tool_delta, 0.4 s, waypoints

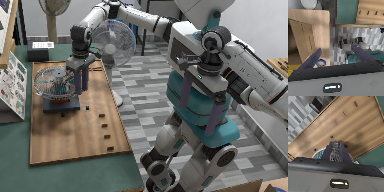R -192 734 1041, 0 100 0, -50 0 -87, 32. L 218 558 696, 0 100 0, -45 0 89, 128. Base. Camera 865, 6 58 81, 99 -10 0

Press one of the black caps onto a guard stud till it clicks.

R496495443500502505500 L500500500 B500500500
